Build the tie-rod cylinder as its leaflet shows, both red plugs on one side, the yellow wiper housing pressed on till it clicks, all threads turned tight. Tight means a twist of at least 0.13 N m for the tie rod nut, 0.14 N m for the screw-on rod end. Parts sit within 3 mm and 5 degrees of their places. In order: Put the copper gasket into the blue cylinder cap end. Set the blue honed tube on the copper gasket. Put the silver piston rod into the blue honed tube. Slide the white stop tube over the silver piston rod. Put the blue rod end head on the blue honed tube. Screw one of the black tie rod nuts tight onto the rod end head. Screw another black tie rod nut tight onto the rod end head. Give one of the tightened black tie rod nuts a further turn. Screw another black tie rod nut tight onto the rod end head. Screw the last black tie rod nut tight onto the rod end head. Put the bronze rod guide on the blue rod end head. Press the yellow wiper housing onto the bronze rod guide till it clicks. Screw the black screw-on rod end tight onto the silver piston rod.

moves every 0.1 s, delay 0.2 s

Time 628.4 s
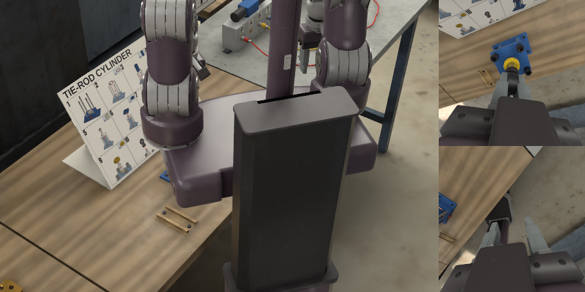C543 R565768615500600500596500527048e566647589 L480775587500600499595500530018e479653562

L500509499501547500500
L500509499501535500500
L500509499501522500500
L500509499501516500500
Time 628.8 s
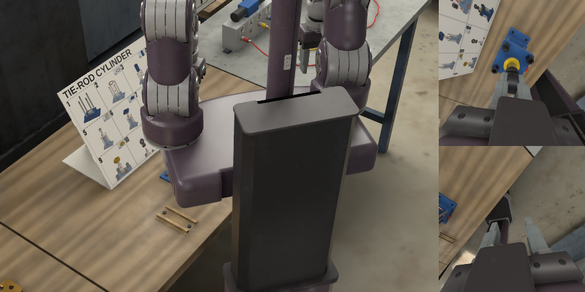C543 R565768615500600500596500527048e566647588 L480775587500600500593500463018e479653562

L500509499500514500500
L500509499500509500500
hold
hold
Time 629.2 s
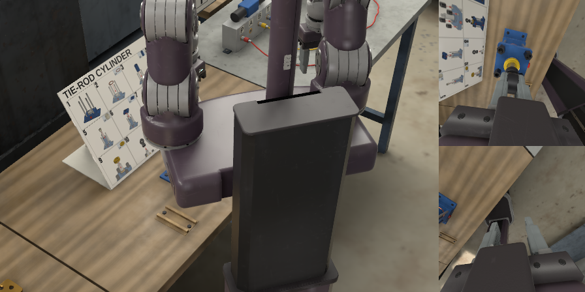C543 R565768615500600500596500527048e566647588 L480775587500600500582500443018e479653562

L500505499
L500502499500500499529
L500501499
hold
hold
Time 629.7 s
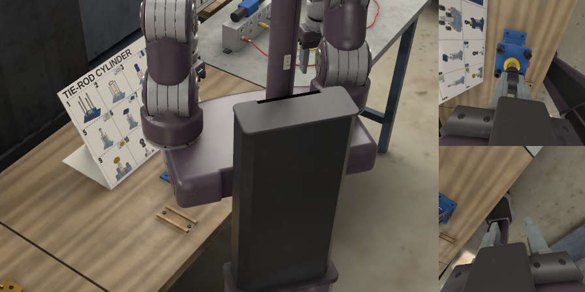C543 R565768615500600500596500527048e566647588 L480775587500600500581500442024e479653562

hold
hold
R500500499 L500486499
L498473499501500501523
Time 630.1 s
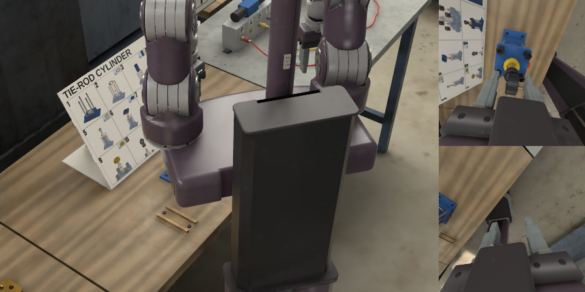C543 R565768615500600500596500527048e566647588 L480775587501600500582499442047e479653562

L489469496
L477474492500498500500
L461484490499496500500
L449494487499495500500
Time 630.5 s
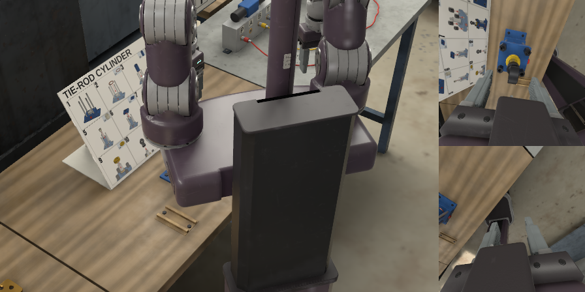C543 R565768616500600500596500527048e566647588 L478766586500600501581501442070e478647554

L444499486500495501500
L446500486500495501500
L458500489500496501500
L471499492500497502500
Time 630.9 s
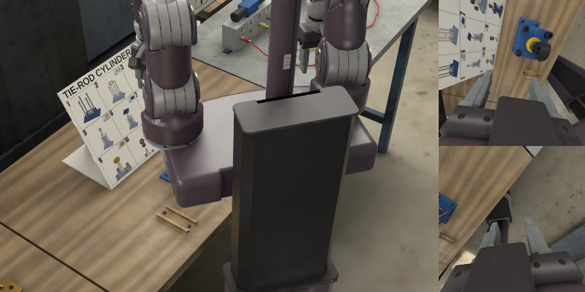C543 R565768615500600500596500527048e566647588 L459762582501600501585499447070e469645548

L486499495
hold
L500500498499500501500
hold
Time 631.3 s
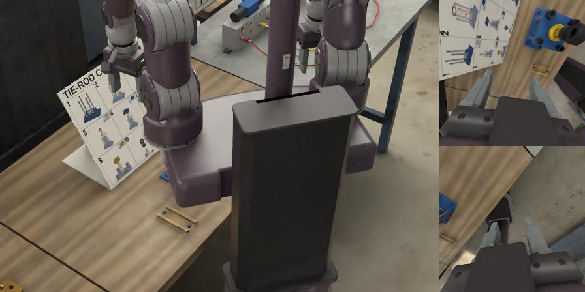C543 R564768615500600500596500527048e566647588 L446762579501600501587500451070e463645547

L499499499
hold
hold
hold
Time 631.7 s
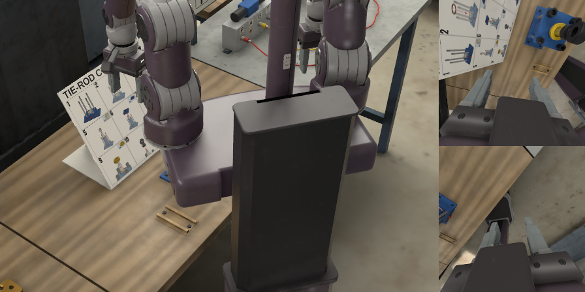C543 R565768615500600500596500527048e566647588 L446762578500600500587500451070e463645547

hold
hold
hold
hold
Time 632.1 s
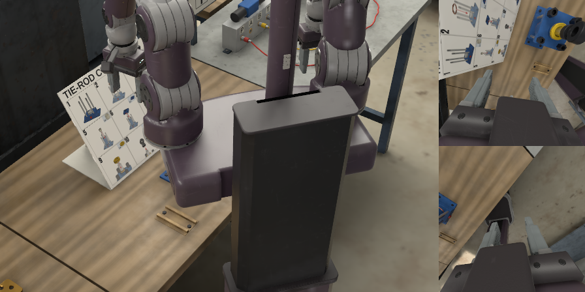C543 R565768615500600500596500527048e566647588 L446762578500600500587500451070e463645547

hold
hold
hold
hold
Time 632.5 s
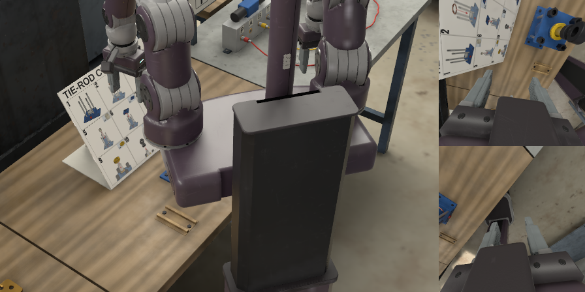C543 R565768615500600500596500527048e566647588 L446762578500600500587500451070e463645547

done
